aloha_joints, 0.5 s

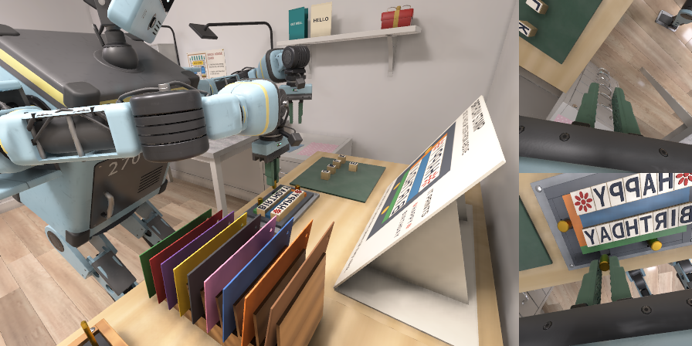R joints 125 -11 -95 79 95 -86 102, 426 144 59, -1 0 -100, -21 -98 1, 12. L joints 117 82 -68 115 97 -106 -44, 409 439 159, -1 0 -100, -98 -22 1, 20. Torso joints 342. Base. Camera 662 -440 366, -39 82 -41, 92 40 -7
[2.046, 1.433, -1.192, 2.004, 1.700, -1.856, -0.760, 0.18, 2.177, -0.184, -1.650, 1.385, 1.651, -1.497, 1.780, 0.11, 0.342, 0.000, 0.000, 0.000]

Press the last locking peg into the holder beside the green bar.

[2.046, 1.433, -1.192, 2.004, 1.701, -1.856, -0.760, 0.18, 2.161, -0.177, -1.665, 1.401, 1.624, -1.476, 1.781, 0.00, 0.342, 0.000, 0.000, 0.000]
